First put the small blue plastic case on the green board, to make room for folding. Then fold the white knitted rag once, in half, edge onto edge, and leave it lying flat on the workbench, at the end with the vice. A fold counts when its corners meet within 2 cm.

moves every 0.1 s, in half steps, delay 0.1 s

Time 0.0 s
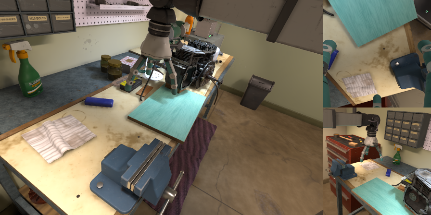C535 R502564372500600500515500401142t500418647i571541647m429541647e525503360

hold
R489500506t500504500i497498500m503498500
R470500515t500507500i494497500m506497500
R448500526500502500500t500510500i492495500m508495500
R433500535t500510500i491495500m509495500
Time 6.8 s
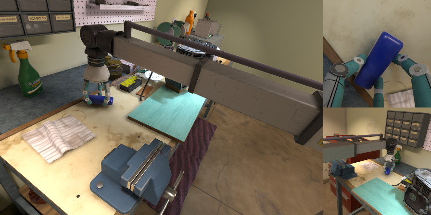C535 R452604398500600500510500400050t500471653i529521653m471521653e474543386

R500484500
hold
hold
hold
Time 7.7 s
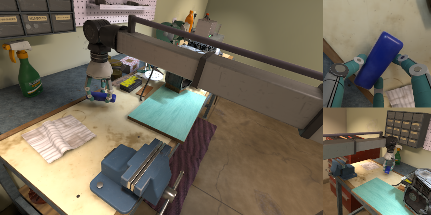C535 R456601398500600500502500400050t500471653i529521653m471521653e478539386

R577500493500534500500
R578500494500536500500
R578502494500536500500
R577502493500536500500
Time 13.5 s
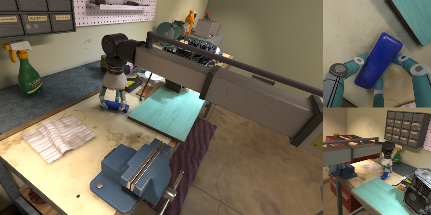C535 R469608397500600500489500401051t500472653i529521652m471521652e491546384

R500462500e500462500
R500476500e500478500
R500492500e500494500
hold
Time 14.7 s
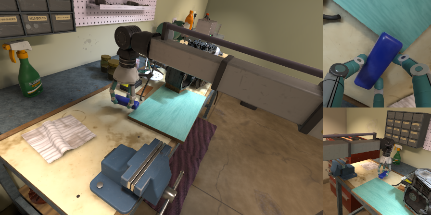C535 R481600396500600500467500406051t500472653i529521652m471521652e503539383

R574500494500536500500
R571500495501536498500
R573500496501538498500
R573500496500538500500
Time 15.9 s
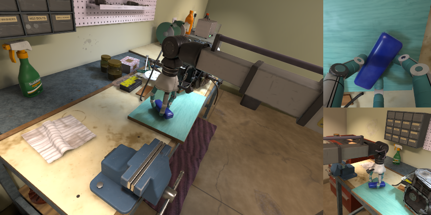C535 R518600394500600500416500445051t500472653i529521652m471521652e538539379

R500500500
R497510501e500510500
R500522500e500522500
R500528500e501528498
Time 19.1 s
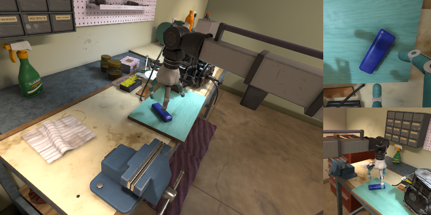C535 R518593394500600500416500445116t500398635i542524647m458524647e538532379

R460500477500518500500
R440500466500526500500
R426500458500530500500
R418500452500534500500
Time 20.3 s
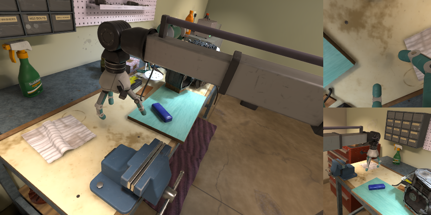C535 R473593367500600500400500509116t500398635i542524647m458524647e496532357

R413500448499538502500
R414500451499536502500
R420500453500534500500
R430500460500530500500
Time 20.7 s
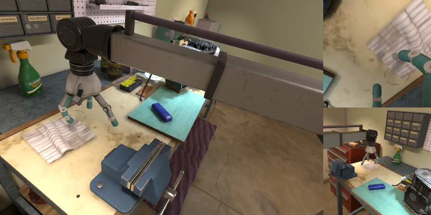C535 R454593355500600500407500536116t500398635i542524647m458524647e478532347

R440500466500524500500
R454500474499520502500
R467500482499514502500
R482500490500508500500
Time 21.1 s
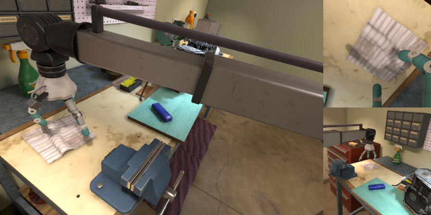C535 R440593347500600500415500553116t500398635i542524647m458524647e465532341

hold
hold
hold
Rt500504503i487493500m512493500
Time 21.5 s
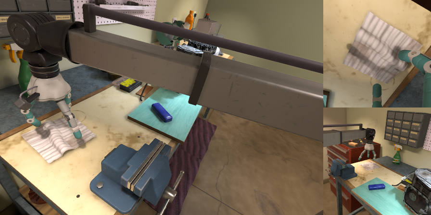C535 R438593346500600500417500557116t500398635i542524647m458524647e463532340

Rt500498499
hold
Rt500496497i496497500
Rt500498498m502499500
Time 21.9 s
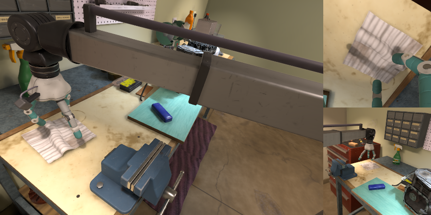C535 R438593346500600500417500556100t500397635i531518647m468518647e463532340

Rt500498499
hold
Rt500498499
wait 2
R501504498
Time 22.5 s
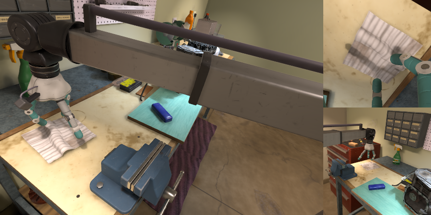C535 R438593346500600500417500556101t500394633i530517647m470517647e463532340

R501516498e500518500
R500534500e500532500
R500548500e499544502
R500554500e499546502
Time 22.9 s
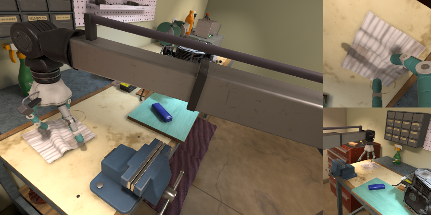C535 R438598346500600500417500556101t500393632i530517647m470517647e463535339

R500554500e500544500
R500550500e499544502
R500538500e499538502
hold
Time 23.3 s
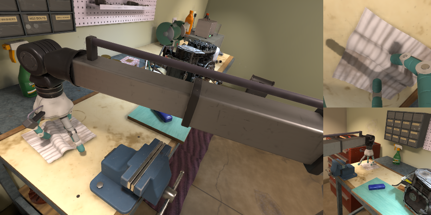C535 R438608346500600500417500556101t500393632i530517647m470517647e463546340

hold
hold
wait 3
R500502500
R500504500
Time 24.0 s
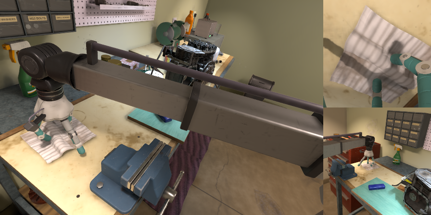C535 R438609346500600500417500556101t500393632i530517647m470517647e463548340

R500508500
R500508500
R500508500
R500508500
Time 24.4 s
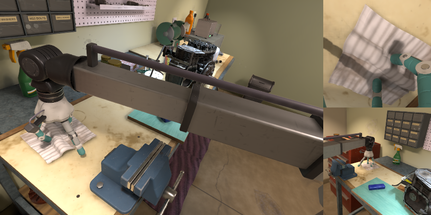C535 R438611346500600500417500556101t500393632i530517647m470517647e463549340

R500500500
hold
hold
hold
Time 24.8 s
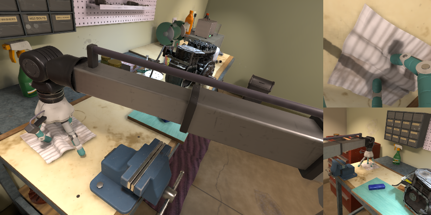C535 R438611346500600500417499556100t500393632i530517646m470517646e463550339

hold
Rt500509507i497498500m503498500
Rt500499500i492496502m508496502
Rt500498498i492496502m508496502
Rt500496497i492496502m508496502
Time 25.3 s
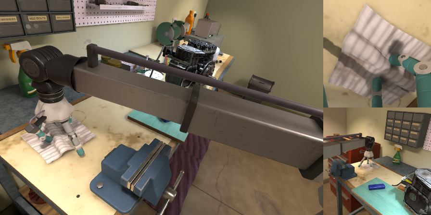C535 R438611346500600500417499556093t500396635i526515647m474515647e463550340

Rt500500499i492495501m509495501
Ri491495500m509494500
Ri490494499m510494499
Rt500498499i489494498m511493497
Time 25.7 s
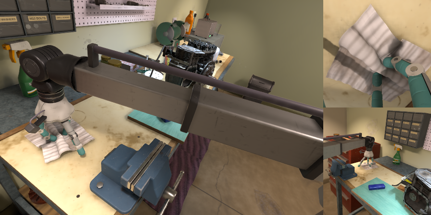C535 R438611346499600501417499556079t500395633i516509648m484509648e463550339

Ri491495498m509495498
hold
Rt500501500
hold
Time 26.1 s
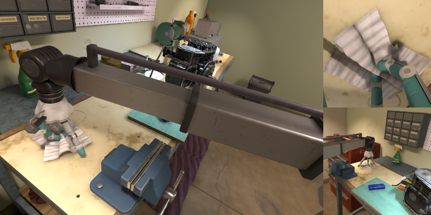C535 R438611346500600500417500556067t500393632i508504646m492504646e463550339

R500500500497500501500
R502498501487500510500t500499500
R501496503477500519500
R503490503471500523500
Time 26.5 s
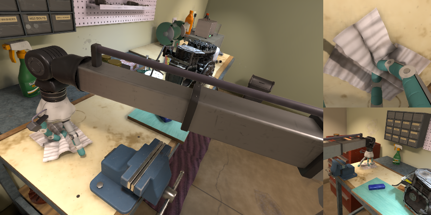C535 R438611346495600494417499556067t500393632i508504647m492503646e464550341

R503484503469500522500t500502501
R503480503469500522500
R502476505471500523500t500501500
R504472506471500523500t500499499
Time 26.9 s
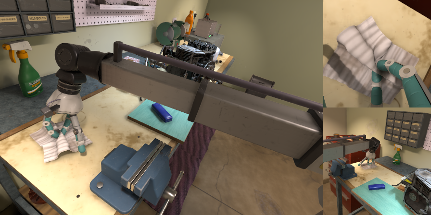C535 R438607346480594472418499557066t500395633i508504647m492503646e474550353

R506468507474500521500t500498499
R509468510476500520500
R513468516478500517500
R524470532481500514500t500501501
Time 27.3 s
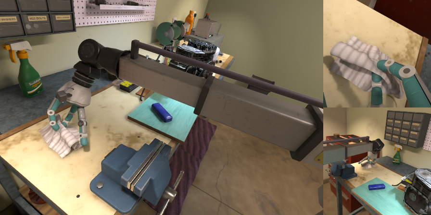C535 R439600347466583455418497557067t500392632i508504647m492503646e482550364

R536474550485500511500
R551482565488500508500t500501501
R558492574t500501501
R556510573506500496500
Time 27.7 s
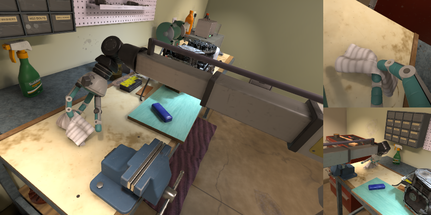C535 R448596359460575447418498557067t500393633i508504647m492503646e493550377

R550524567516500487500t500501501
R539534551523500481500t500501500
R529538538528500479500
R519538523531500478500t500500499
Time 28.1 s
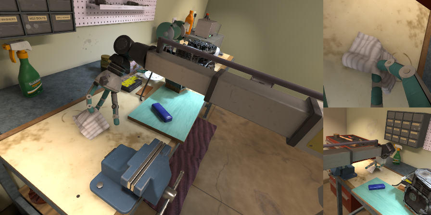C535 R458601372468584456418498557066t500395634i508504647m492503646e499550386

R510534513529500477500t500498499
R504528506526500479500t500498499
R499520502523500481500
R500510500515500489500t500501501
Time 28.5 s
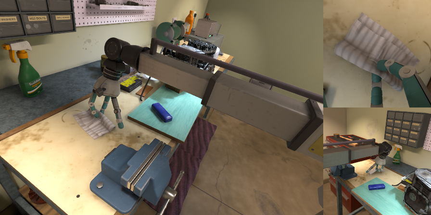C535 R460608376482595475418499557067t500393632i508504647m492503646e495550380

Rt500501500
hold
hold
Rt500505504i507505500m493505500
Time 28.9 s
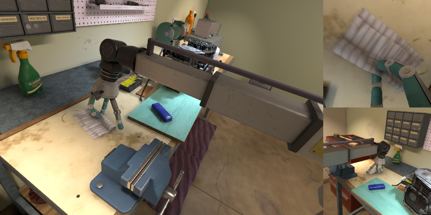C535 R460609376484597480418499557066t500394633i508504647m492503646e492550376

Rt500499500
Ri508505499m492505499
Ri508505499m492505499
Ri509506500m491506500
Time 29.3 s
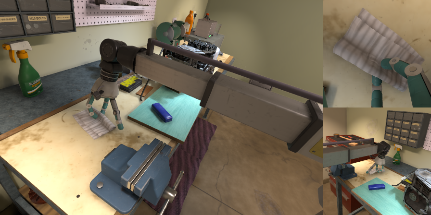C535 R460609376484597480418499557078t500394633i515508646m486508646e492550376

Rt500501500i511507501m489507501
Ri510506501m491505501
Rm494503501
Rt500499499
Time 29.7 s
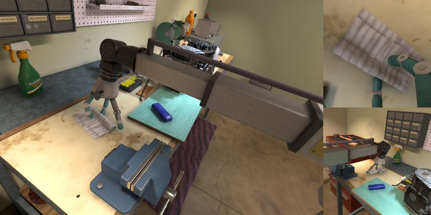C535 R460609376484597480418499557095t500394633i527516646m474515646e492550377

Rt500498499i502501500
hold
hold
Rt500501501
R500490500e499490502
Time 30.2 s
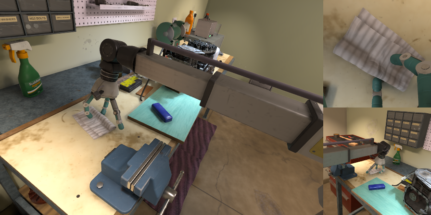C535 R460609376484597480418499557099t500392632i529517647m473516647e492550376

R500474500e499474502
R500458500e501462503
R500446500e503456503
R500442500e504454506
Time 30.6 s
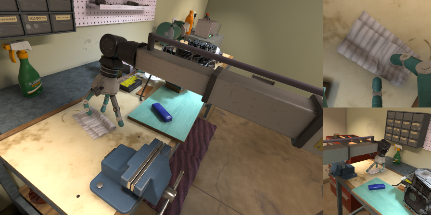C535 R460604376484597479418499557099t500393633i529517647m473516647e492545377

R500444500e503456503
R500448500e500456500
R500458500e497458497
hold
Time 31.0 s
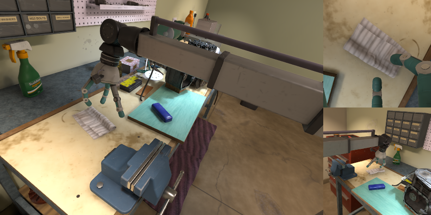C535 R460594376484596479418499557099t500393633i529517647m473516647e493535377

hold
hold
R495504481504500495500
R490506463510500491500
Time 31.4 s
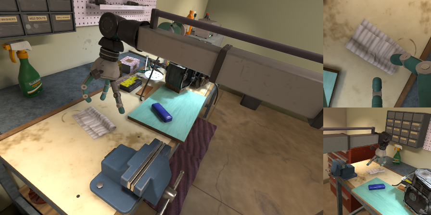C535 R460591376484597480418499557099t500393633i529517647m473516647e492532377

R485506448515500489500
R485506442519500486500
R485506442517500485500
R487504449514500488500
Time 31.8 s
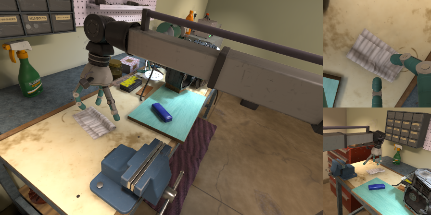C535 R458592366492599490417499556099t500393633i529517647m473516647e486531362

R490502461512500492500
R493500471509500493500
R494500482
hold
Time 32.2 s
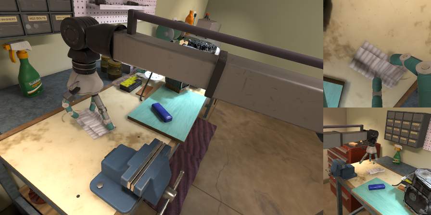C535 R456593357499600499417500556099t500394633i529517647m473516647e480532349

R500498500500500500500
hold
R500500500500502500500
R506500496500512500500
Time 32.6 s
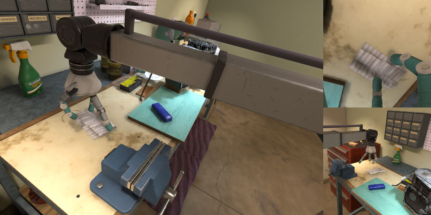C535 R456593356500600500417500556099t500394633i529517647m473516647e480531349

R510500491501522498500
R511500489501526498500
R510500491500526500500
R507500494500516500500
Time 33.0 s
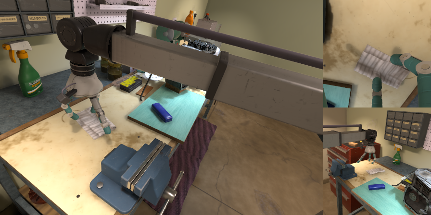C535 R457593355501600500426500567099t500394633i529517647m473516647e481531347

hold
hold
hold
R500502500
R500510500e501510498
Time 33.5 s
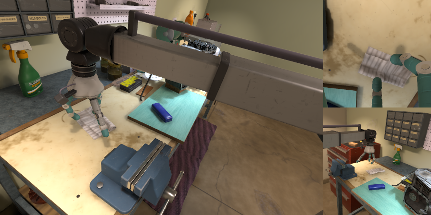C535 R458593354501600500431500572099t500394633i529517647m473516647e482531346

R500526500e501526498
R500542500e501538498
R500552500e501546498
R500556500e501544498
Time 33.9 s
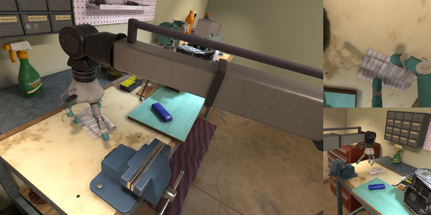C535 R458598354501600500431500572099t500394633i529517647m473516647e482536346

R500556500e501544498
R500550500e501544498
R500536500e501538498
R500518500
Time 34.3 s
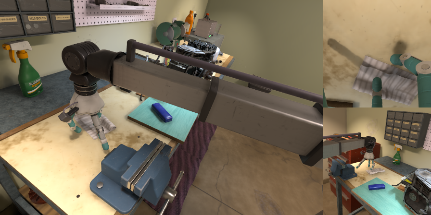C535 R458608354501600500431500572099t500394633i529517647m473516647e482547346

hold
hold
R497498497
R496498494
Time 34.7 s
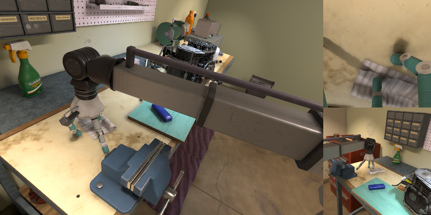C535 R458610354501600500431500572099t500394633i529517647m473516647e482549346

R495500491
R494500493
R494500493
R494498493
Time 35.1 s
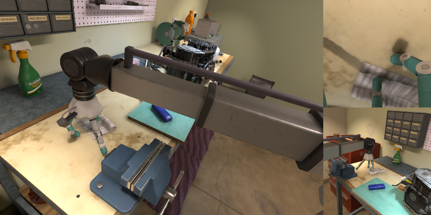C535 R457610353501600500431500572099t500394633i529517647m473516647e481549345

hold
R498500499
hold
hold
R504500506
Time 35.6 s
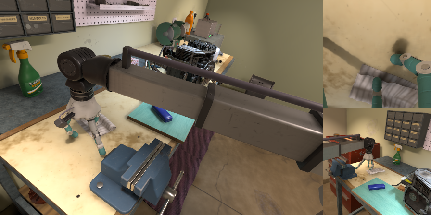C535 R456610352501600500431500572099t500394633i529517647m473516647e480549344

R511500511
R512500514
R511500511
R506500507
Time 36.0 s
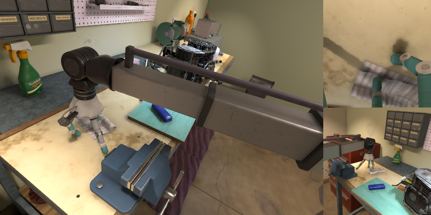C535 R458610354501600500431500572099t500394633i529517647m473516647e482549346

hold
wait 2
R500502500
R500504500
R500504500
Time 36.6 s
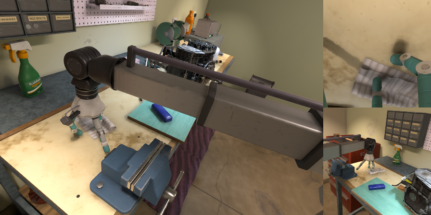C535 R459610355501600500431500572099t500394633i529517647m473516647e482549347

hold
hold
R497500497
R496500494
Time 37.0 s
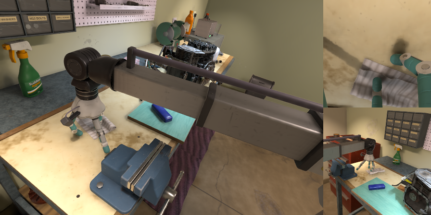C535 R459611355501600500431500572099t500394633i529517647m473516647e482549347

R494500493
R494500493
R492500492
R494500493
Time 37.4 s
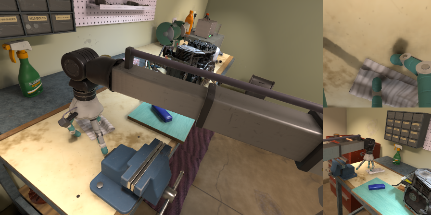C535 R458611353501600500431500572099t500394633i529517647m472516647e481549346

R496500494
R499500497
hold
hold
R500496500
